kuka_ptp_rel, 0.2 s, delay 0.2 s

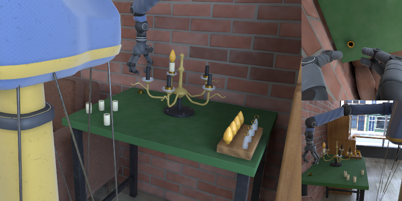R joints 86 -12 -116 50 -68 14 -11, 861 234 122, -1 0 -100, -97 23 1, 48, tips 0 -36 159, 15 34 160, -15 34 161. Torso joints 839. Base. Camera -544 -728 520, 80 51 -32, 54 -84 2

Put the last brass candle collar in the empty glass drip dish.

PTP_REL {A1 -1.86, A2 -1.01, A3 -0.88, A4 -2.82, A5 0.77, A6 0.03, A7 -0.77}
